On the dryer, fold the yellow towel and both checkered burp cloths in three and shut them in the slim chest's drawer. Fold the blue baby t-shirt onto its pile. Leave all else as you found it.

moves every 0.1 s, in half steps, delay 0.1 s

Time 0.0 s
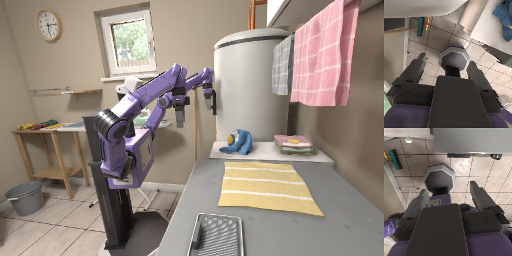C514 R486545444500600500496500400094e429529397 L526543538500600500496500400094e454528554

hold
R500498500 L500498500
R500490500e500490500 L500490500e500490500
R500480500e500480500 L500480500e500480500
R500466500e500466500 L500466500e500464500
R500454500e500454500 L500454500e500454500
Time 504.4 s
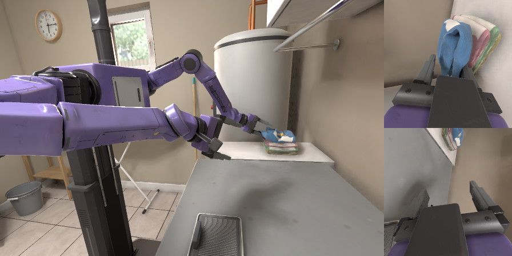C514 R529545379578542547536409522094e427505297 L597565470589545491456590505062e501472461

L500454500500470529503
L508460500501474525500
L511468497500478521500
L509478498
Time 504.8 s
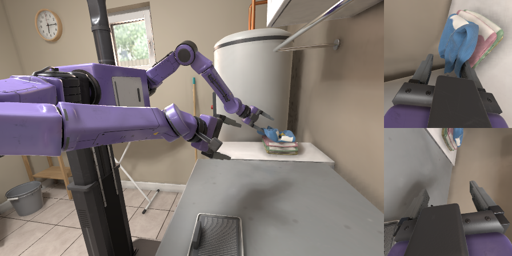C514 R529545379578542547536409522094e427505297 L597558470583556503444583498065e496466459

hold
hold
hold
hold
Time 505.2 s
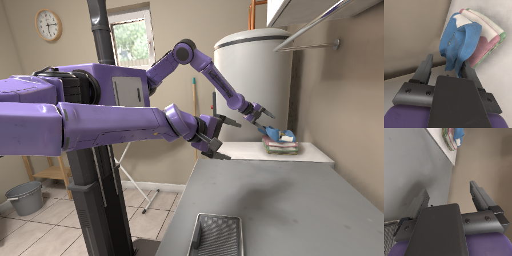C514 R529545379578542547536409522094e427505297 L598557470581559505441581496065e495465458

hold
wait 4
L496506501501502498503
L490512499499502496506
L484522499500506492500e506508502
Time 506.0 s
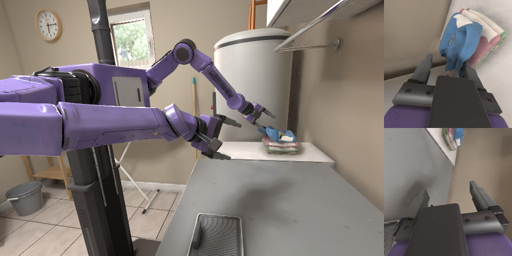C514 R529545379578542547536409522094e427505297 L598557470581558505442581497071e495465458

L480530498499508489503e512510510
L479538500500508487500e518514518
L481542501500508487503e521516523
R499500502 L483544501501508488500e522526517
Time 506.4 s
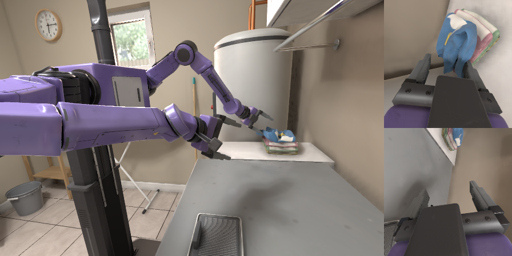C514 R529545379578542547536409522094e427505297 L595563469585553501447585499077e497467459

L485544502501506488503e521530512
L485546500501506490500e521532512
L485546500498504491500e522532517
L482546503500504494500e519530514
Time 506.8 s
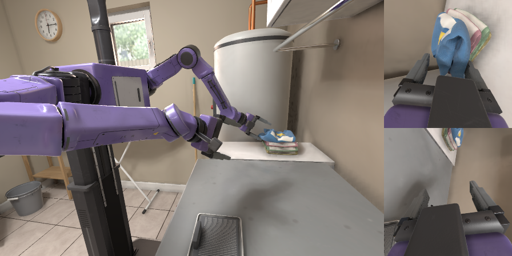C514 R529545379578542547536409522094e427505297 L593569469587549499451587501080e500471461

L476546503499502496500e515528506
L470538504
L463530504
L459518505
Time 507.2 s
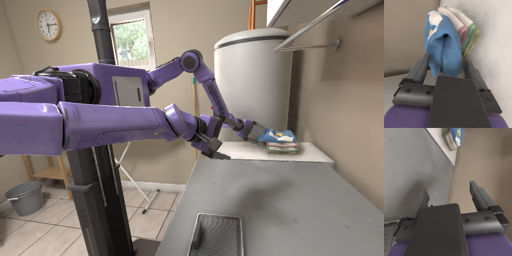C514 R529545379578542547536409522094e427505297 L589575470588547498453588501080e502475462

L457508506499500502500
L458502507e493484502
L465500506e495482509
L476500505501500502500e499486512
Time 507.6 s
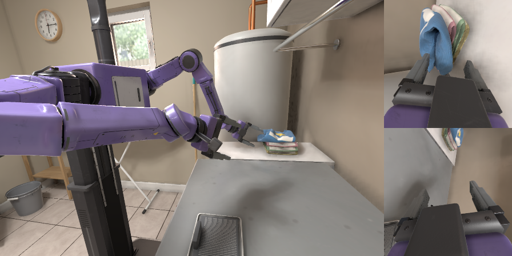C514 R529545379578542547536409522094e427505297 L582576471588548498452588501080e501473462

Le500492508
L496500501
hold
hold
hold
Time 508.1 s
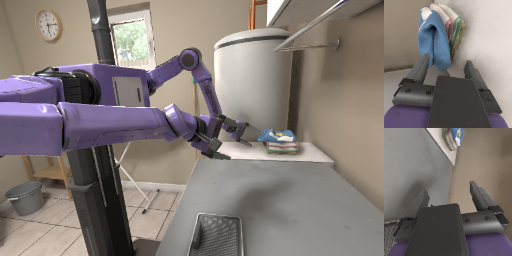C514 R529545379578542547536409522094e427505297 L581576471587548499452587501080e501472463

L499486502499500504497
L499472502500500508494
L499452504500500515500
L498440506501500519495
